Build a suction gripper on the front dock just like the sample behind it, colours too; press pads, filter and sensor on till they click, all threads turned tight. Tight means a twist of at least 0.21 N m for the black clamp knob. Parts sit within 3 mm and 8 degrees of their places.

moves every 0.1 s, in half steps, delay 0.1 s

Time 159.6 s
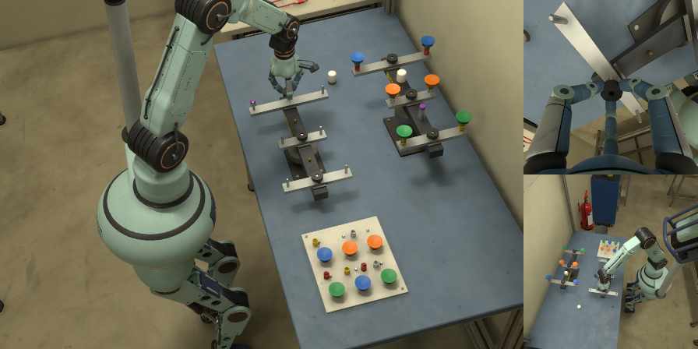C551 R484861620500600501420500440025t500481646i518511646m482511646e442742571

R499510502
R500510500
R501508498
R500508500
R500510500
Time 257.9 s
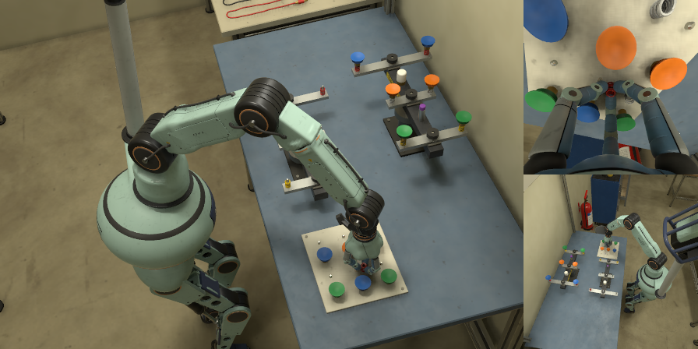C551 R529889482501600500599499512012t500486648i512507648m487508647e474766511

R499478502500496500500i486493492
R498454503500492500500i487494493
R493428515500482500500
R485412531499470502500
R471410557499462502500
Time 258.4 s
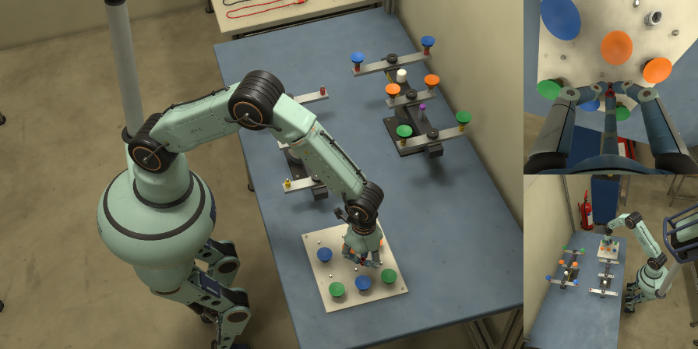C551 R528880484501600500598499519010t500487646i510505646m488507646e470760513

R458416580500458500500
R448430595502456501500
R443444604501454503500
R442458610501454503500
R439466613501456503500
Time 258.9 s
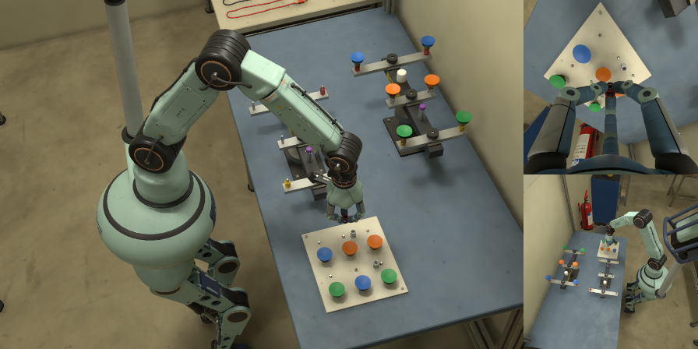C551 R516860505501600500584499555010t500487646i510505646m488507646e453742527

R439472613501456503500
R441478614502456501500
R440484616502456501500
R436486618501456503500i487495493
R436490618502456504500
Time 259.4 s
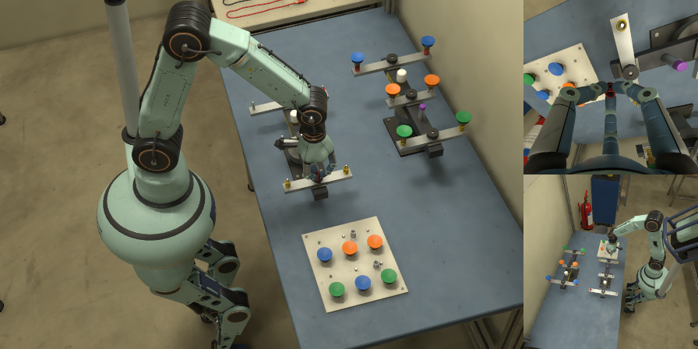C551 R500852536501600499554500584010t500487646i510505646m488507646e435732540

R439492618503454502500
R440494616502456501500
R436496618502456501500
R435498620503454502500
R438500619503454502500
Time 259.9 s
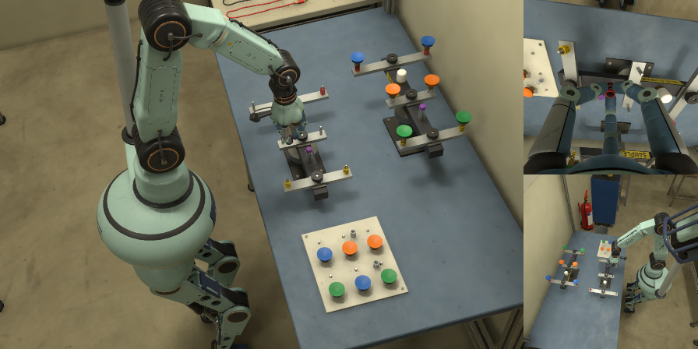C551 R482850567501600499516501599010t500487646i510505646m488507646e424728544

R438502619503456502500
R436502618503456502500
R436500618503456502500
R438502615502458501500t500508496i486496493m512492493
R448514595501462503500
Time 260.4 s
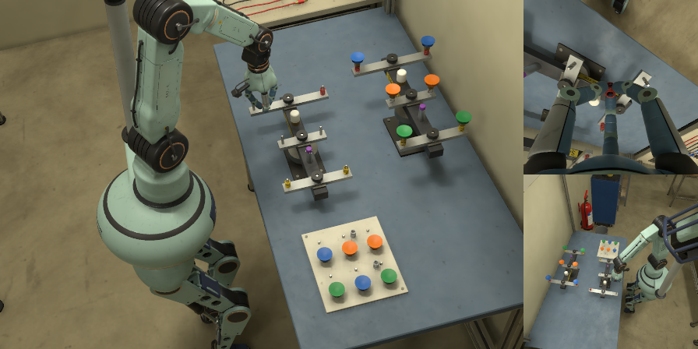C551 R465850598501600500473500596010t500487646i510505646m488507646e423729551

R461524572502470504500
R480526539503482502500
R494524513
R499514502
hold
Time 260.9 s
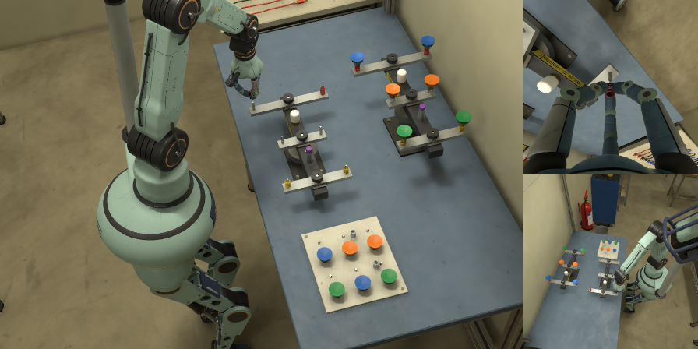C551 R457855614500600500452500588010t500487646i510506646m487506646e426732561

hold
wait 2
R500502500i487495493m513493492
R502506501
R502510501
R500510500
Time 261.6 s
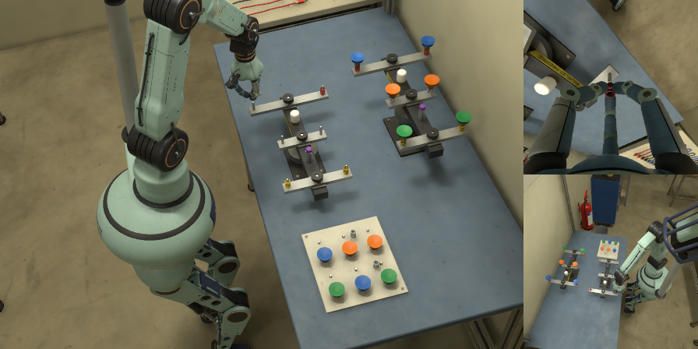C551 R457856614499600500453499588010t500487646i510506646m488507646e427732561

R500510500
R500510500
R500510500
R500510500
R500510500
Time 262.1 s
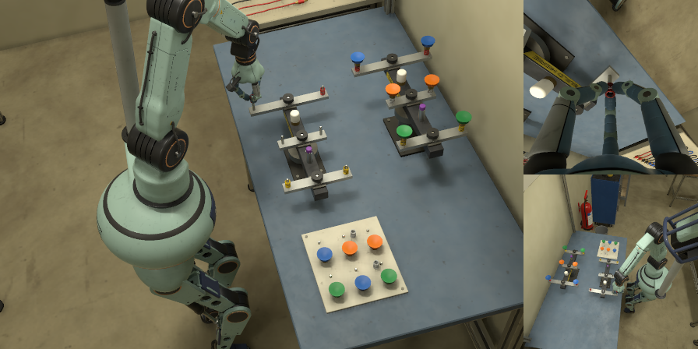C551 R457859614499600500453499588010t500487646i510506646m488507646e428733563

R500510500
R500510500
R500510500
R500510500
R500510500
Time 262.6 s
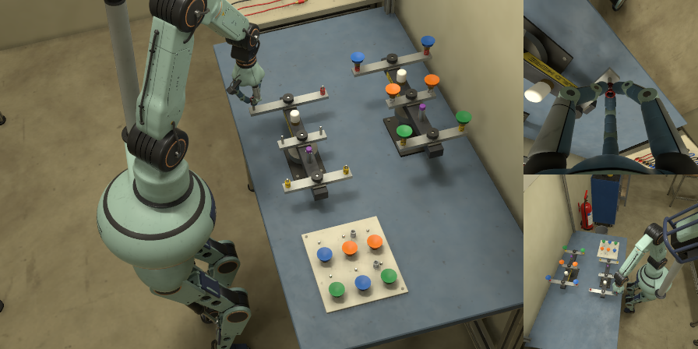C551 R457862614499600500453500588010t500487646i510506646m488507646e429734565

R500510500
R500510500
R500510500
R500510500
R501510498m514494492
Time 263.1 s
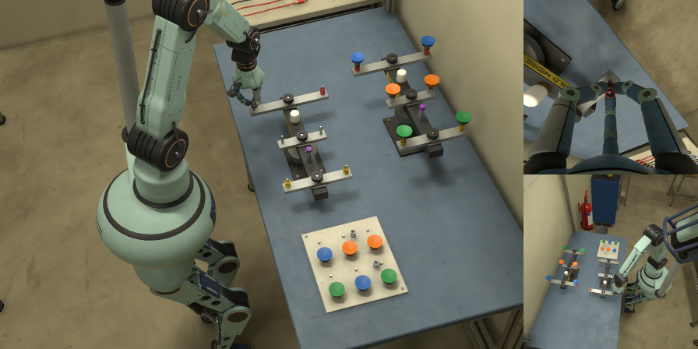C551 R457865614499600500453500588010t500487646i510506646m488507646e431735567

R501510498
R500512500
R500512500
R500508500
hold
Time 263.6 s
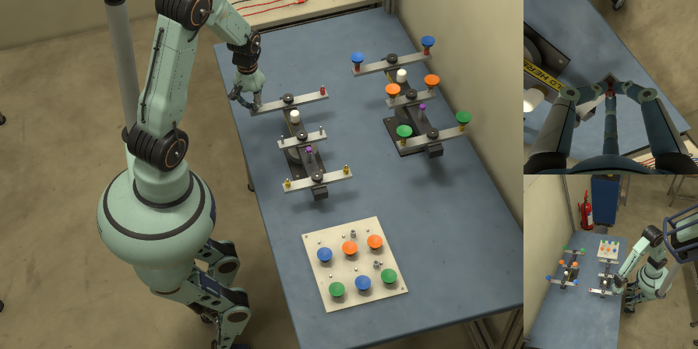C551 R457868614499600500453500588010t500487646i510506646m488507646e432736568

hold
Rt500504499i493497497m507496497
Rt500499500i499500500m501500500
Rt500498500i502501500m498501500
Rt500496500i504502500m497502500
Rt500492500i509506500m493504500
Rt500492500i509505500m492504500
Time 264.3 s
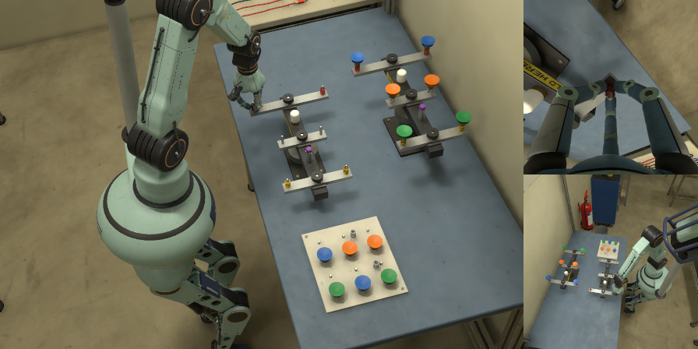C551 R457868614499600500453500588016t500484646i513507647m485509646e432736569

Rt500495500i506504500m496502500
Ri503501500
hold
hold
R500488500
R500468500
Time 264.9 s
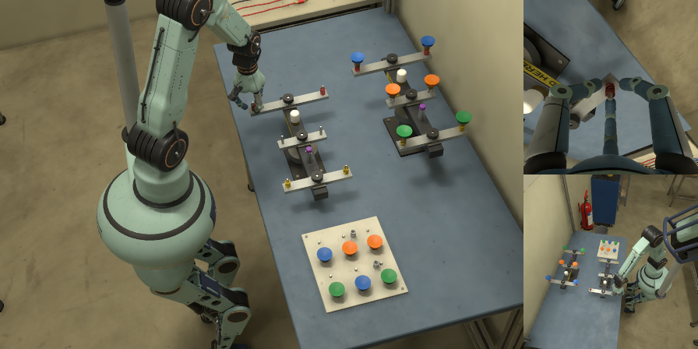C551 R457868614500600500453500588030t500477646i520511647m480511646e432736569

R508452488
R520440468
R537446443
R553464417
R564482401
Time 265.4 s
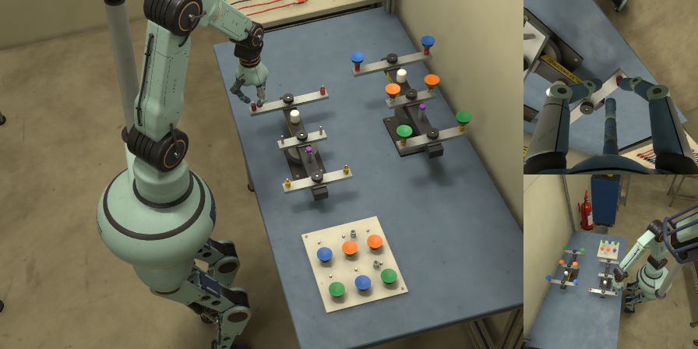C551 R461856607500600501453499588030t500477646i520511647m480511646e427731558

R569494397
R566498397
R567500396
R568502394
R565502394
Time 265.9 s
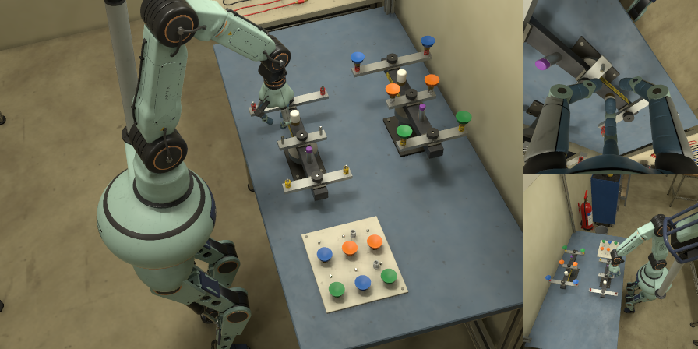C551 R479853580499600502453498588030t500477646i520511647m480511646e427730548

R565502394
R568502394
R567504396
R568508394
R567510396
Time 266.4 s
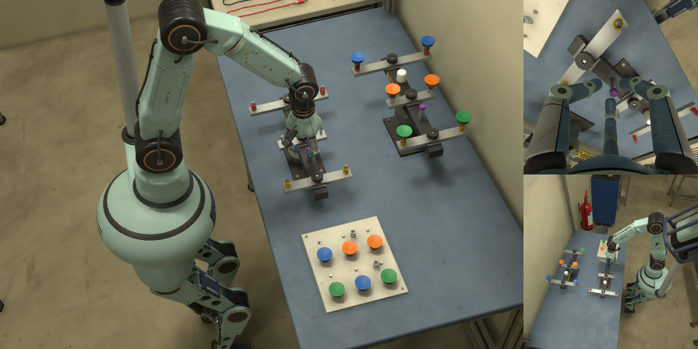C551 R497853552499600502453498588030t500477646i520511647m480511646e435732543

R567514396
R566520397
R564530396
R561542401
R558558409
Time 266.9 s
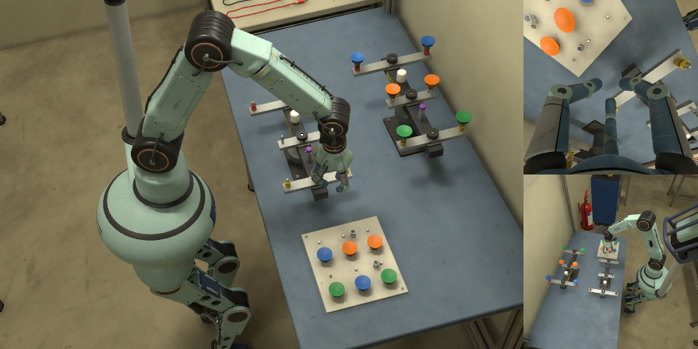C551 R514857524499600502453498588030t500477646i520511647m480511646e450739535

R545572429
R527578458
R512564481
R503544495
R500522500
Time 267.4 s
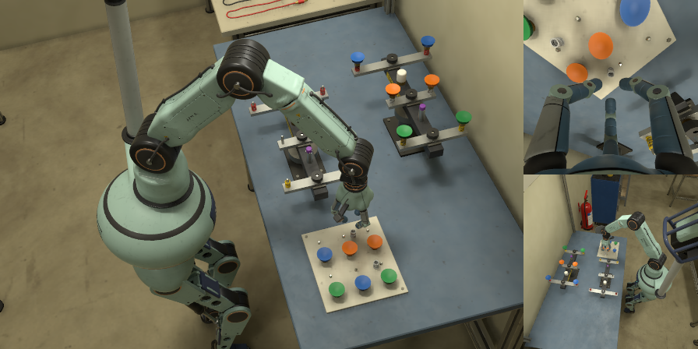C551 R524874509499600501453498588030t500477646i520511647m480511646e466752526

R500508500
hold
hold
hold
hold
R501512503
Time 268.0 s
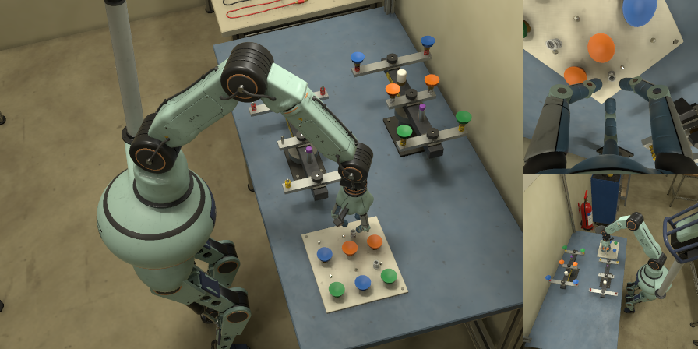C551 R524877509500600501453499588030t500477646i520511647m480511646e467753526

R500526504501498498500
R498538503
R499542502498500499500
R500536500
R500528500
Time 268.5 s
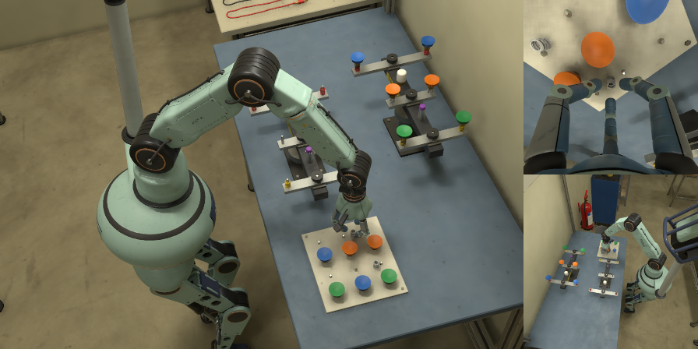C551 R524886509500600500452500588030t500477646i520511647m480511646e470757525

R500518500
R500512500
R500506500
hold
hold
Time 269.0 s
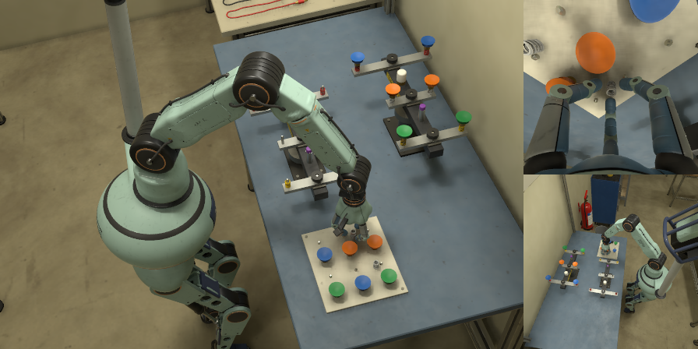C551 R524889509501600500452500588030t500477646i520511647m480511646e473759525

Rt500505500i495498500m504498500
hold
Rt500505500i495497500
Rt500505500i495497500m504498500
Rt500505500i495497500m504498500
Rt500505500i495497500m504498500
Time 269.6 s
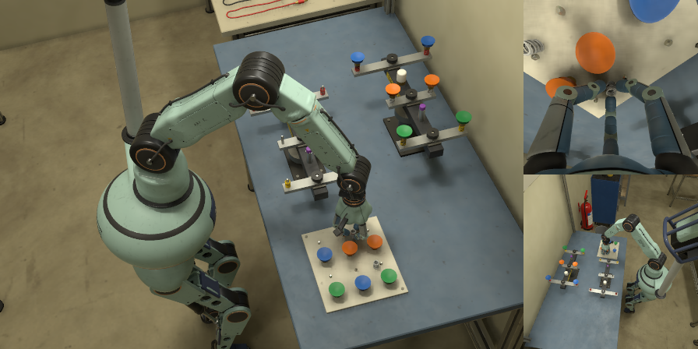C551 R524889509501600500452500588017t500484647i514508647m485509646e473759525

Rt500505500i495497499m504498500
Rt500501500i498499499m501500500
Rt500504497i494496496m505497497
Rt500507496i489493494m509494495
R500498500t500510495i487492492m512493493
R500480500
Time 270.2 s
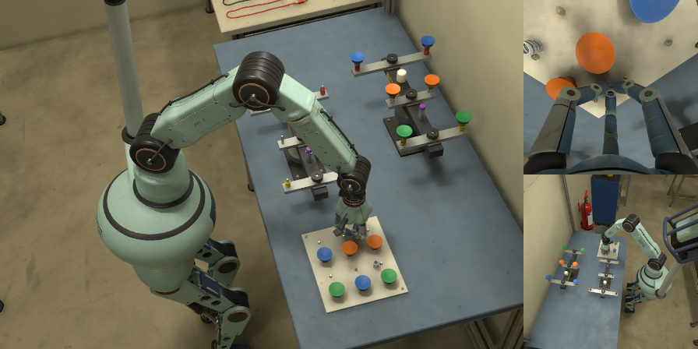C551 R524889509501600500452500588011t500487646i511507647m487507646e473759525

R499458502500504500500
R499434509500510500500
R497418519500514500500
R491408540500518500500
R486410560502522501500
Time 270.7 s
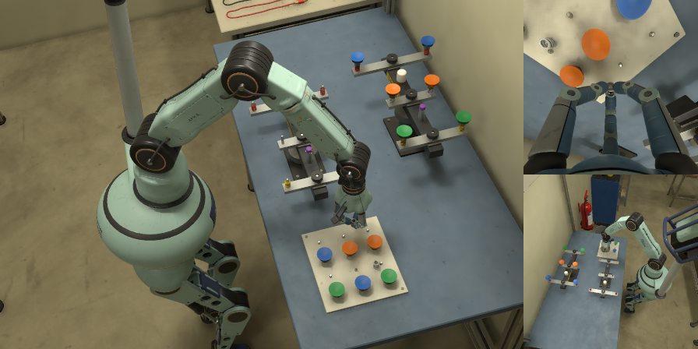C551 R524876511501600500458500591010t500487646i510507646m488507646e466752527

R483422579502522501500
R480438594501522503500
R477452602501522503500
R476462608502522501500
R474472611502522501500i489492493
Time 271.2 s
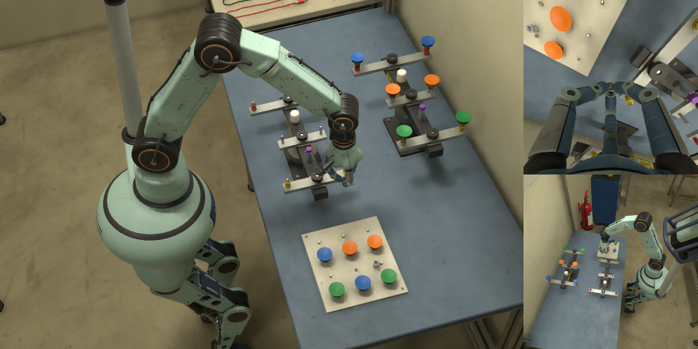C551 R519856533501600500477500597010t500487646i510507646m488507646e451740538

R473478613502522501500
R474484614502522501500
R476490615502522501500
R474496614502522501500
R474500611502522501500
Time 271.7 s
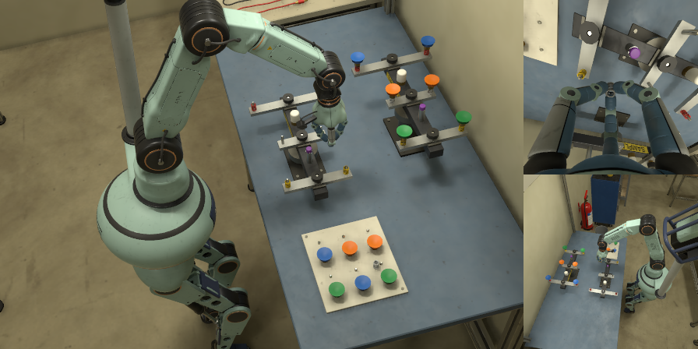C551 R511851563500600500498500600010t500487646i511506646m488507646e444736548

R479512591502518501500
R485524564503514499500
R493528533
R498522511502502501500
R500512500
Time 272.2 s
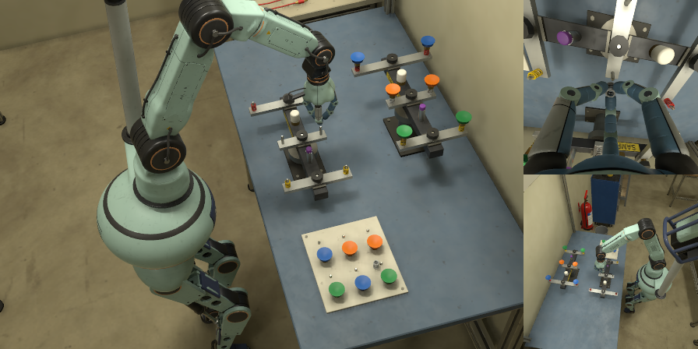C551 R506854584501600500513500599010t500487646i511506646m488507646e445738555

hold
hold
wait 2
R499502502t500510495i490492494
R499506502
R499508502
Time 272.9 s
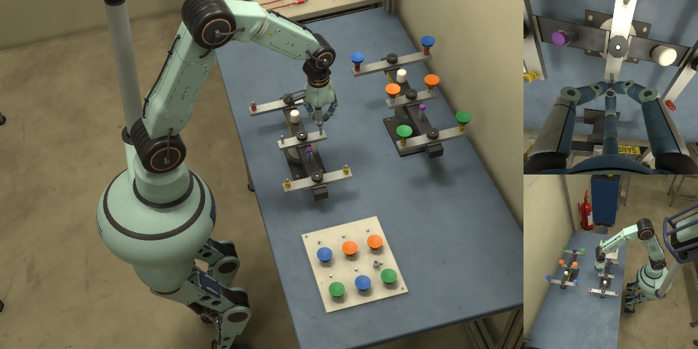C551 R506856584500600500513500599010t500487646i511506646m488507646e446739555

R501510503
R499510502
R500510500
R500510500
R500510500
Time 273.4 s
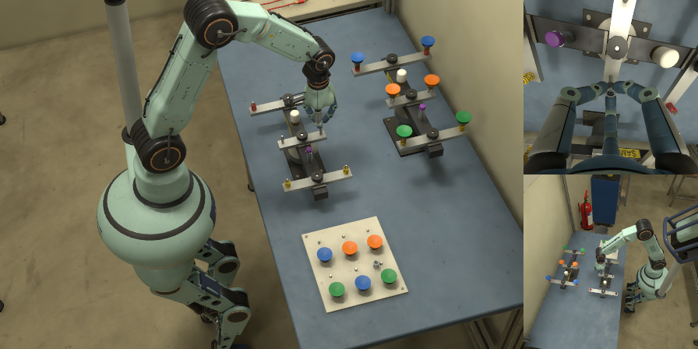C551 R506858584500600500513500599010t500487646i511506647m488507646e447740556

R500510500
R500510500m510493494
R500510500
R500510500
R500510500
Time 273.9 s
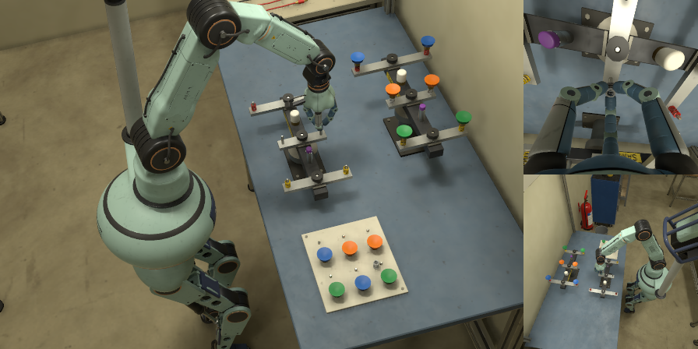C551 R506861584500600500513500599010t500487646i511506647m488507646e449741557

R500510500
R500512500
R500512500
R500510500
R500508500
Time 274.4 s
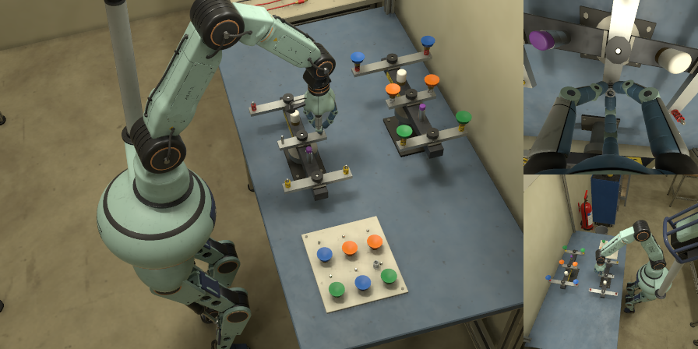C551 R506864585500600500513500599010t500487646i511506646m488507646e451742558

R500510500
R500510500
R500508500
hold
hold
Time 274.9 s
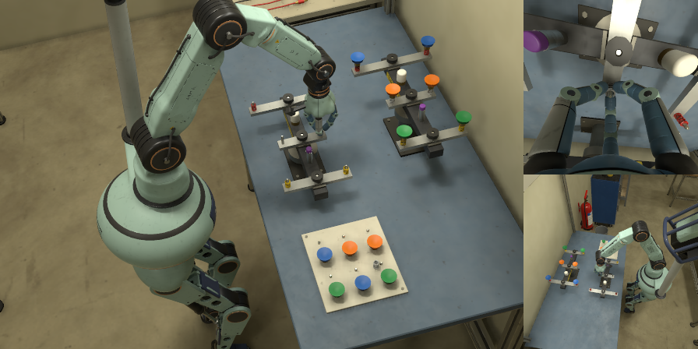C551 R506867585500600500513500599010t500487646i511506647m488507646e452743558

hold
Rt500505497i495496497m505497497
Rt500501500i499500500m501500500
Rt500498500i502501500m498501500
Rt500496500i503502500m496502500
Rt500491500i508505500m492504500
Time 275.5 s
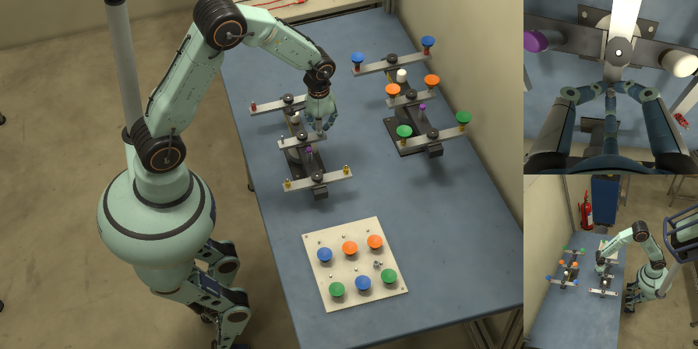C551 R506867585500600500513500599013t500486647i512507647m487507646e452743558

Ri508504500m493504500
Ri506503500m496503501
hold
hold
hold
R500488500
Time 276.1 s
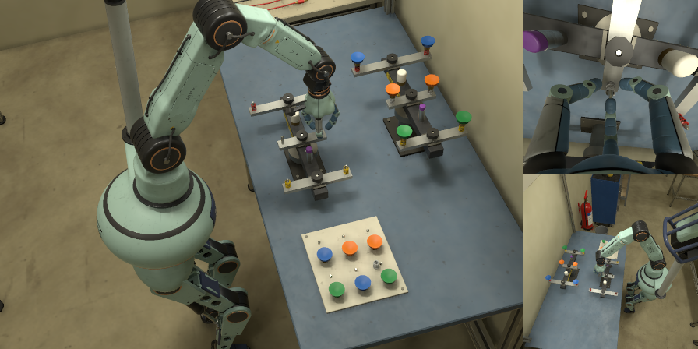C551 R506867585500600500513500599031t500477647i520511647m480512647e452743558

R500468500
R505456482500502500500
R515458448500504500500
R525470416502504501500
R533486393500506500500
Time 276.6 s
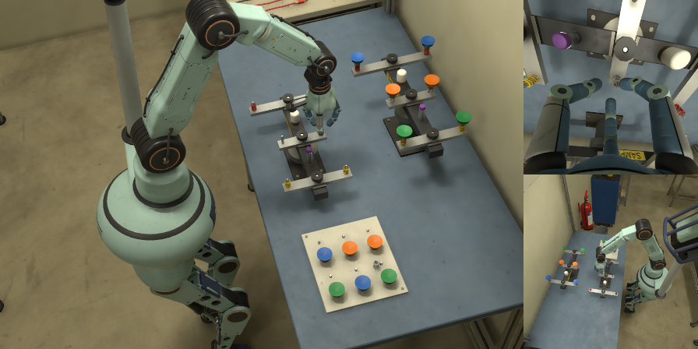C551 R508859580500600500514500599031t500477647i520512647m480512647e448740554

R536496381499508502500
R535500378499508502500
R535500378498506499500
R535502378498506499500
R535502378498506499500
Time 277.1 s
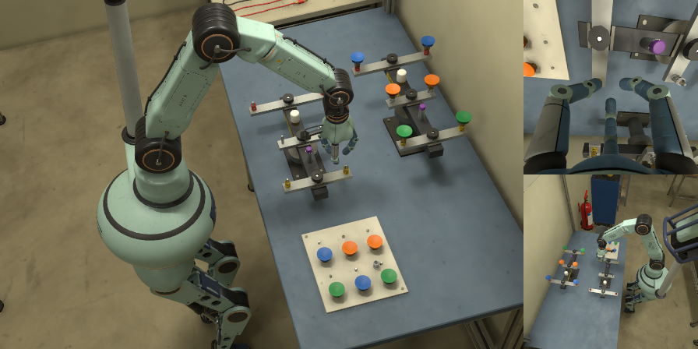C551 R517857549500600502520499598031t500477647i520512647m480512647e451740543

R536502381497506501500
R537504379497506501500
R534508380498506499500
R535514378498508499500
R535520378498508499500
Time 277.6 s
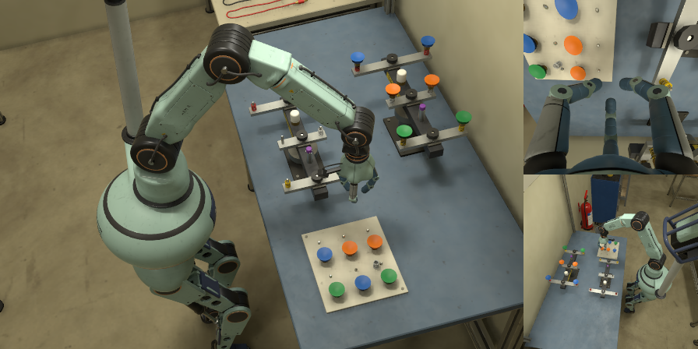C551 R527858516499600502526499597031t500477647i520512647m480512647e459745530

R535532382498506499500
R532546390498506499500
R526560415498506499500
R516572446498506499500
R508564477
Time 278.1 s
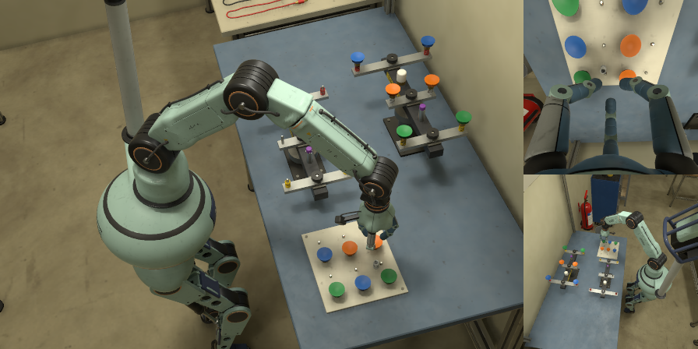C551 R536867486499600502532498595031t500477647i520512647m480512647e470759515

R504542493498502499500
R500522500
hold
hold
hold
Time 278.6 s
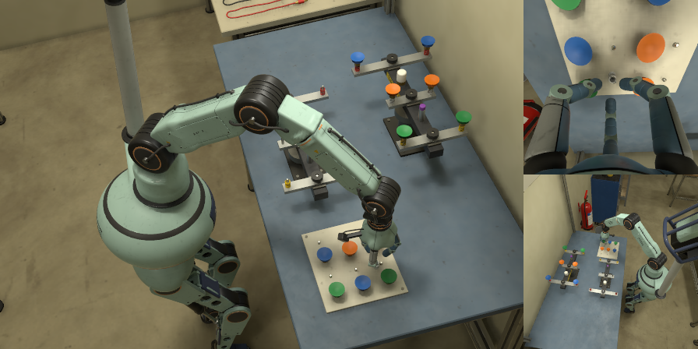C551 R537878483500600501534499594031t500477647i520512647m480512647e474765512

hold
hold
R502510501
R502524504498500499500
R502534504
R502538504
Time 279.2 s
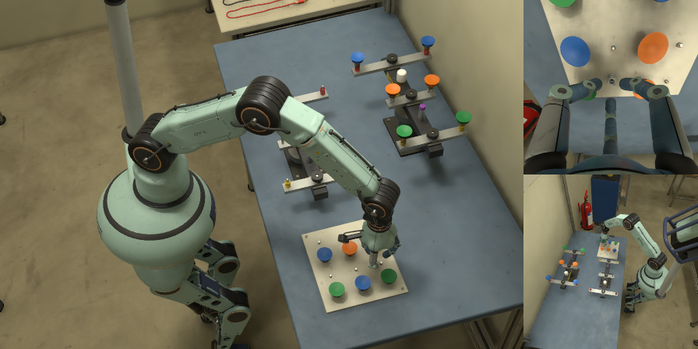C551 R537881483500600501534499594031t500477647i520512647m480512647e474766512

R501536503
R502528501
R500518500
R500510500
hold
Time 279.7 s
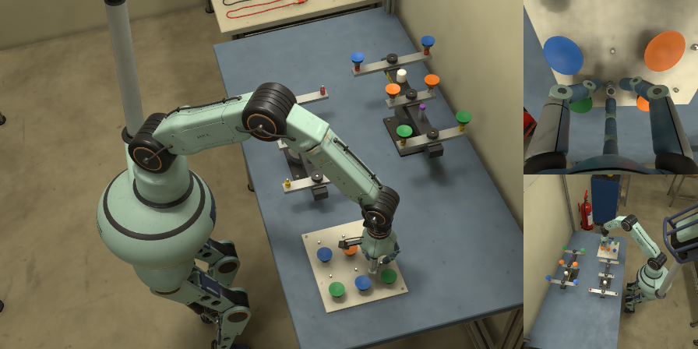C551 R537888484500600500534499594031t500477647i520512647m480512647e477771511

hold
R500500500
hold
Rt500505500i495497500m505497500
hold
Rt500505500i495497500m505497500
Rt500505500i495497500m505497500
Rt500505500i495497500m505497500
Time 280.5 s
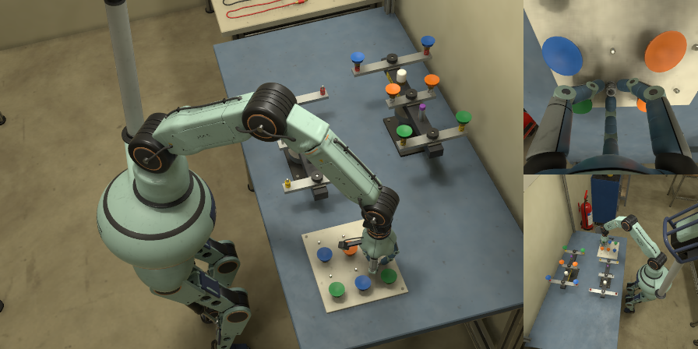C551 R537889484500600500534499594021t500482647i516509647m484509647e477771511

Rt500505500i495497500m505497500
Rt500505500i495497500m505497500
Rt500503499i496498498m504497498
Rt500506496i491495494m509495494
Rt500510494i487493491m513492491
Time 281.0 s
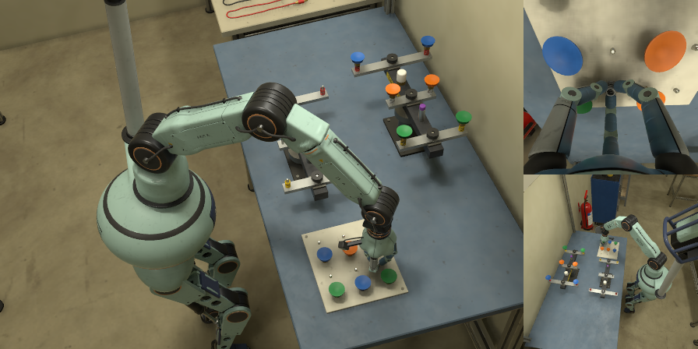C551 R537889484500600500534499594012t500486648i512507648m488507648e477771511

R500498500
R499480502498498499500
R498458503498494499500i489493494
R492434512500490500500
R484418525502484501500
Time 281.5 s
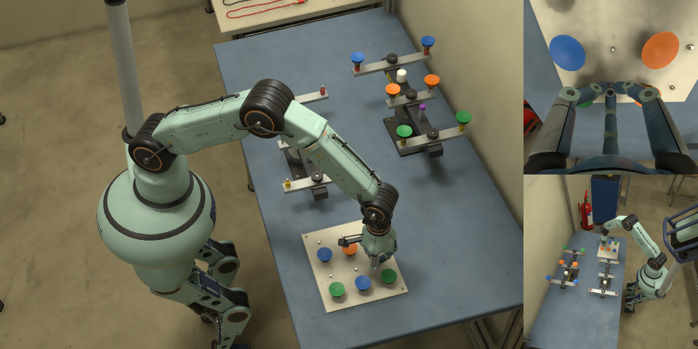C551 R537884484501600500532500595010t500486646i511506646m489506646e476768512

R471412548501478503500
R459418568499476502500
R450432582500476500500
R445444590502474501500
R441458595501474503500
